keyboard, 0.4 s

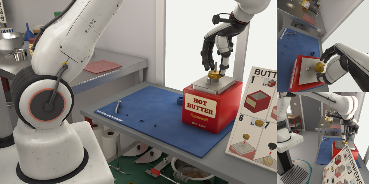R 280 325 981, 3 100 1, -33 0 94, 55, tips 21 28 177, 34 104 178, 9 105 178, -14 57 94, -30 56 84. Base. Camera 552, -1 39 92, 100 3 0

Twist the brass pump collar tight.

> f10 w1 q28
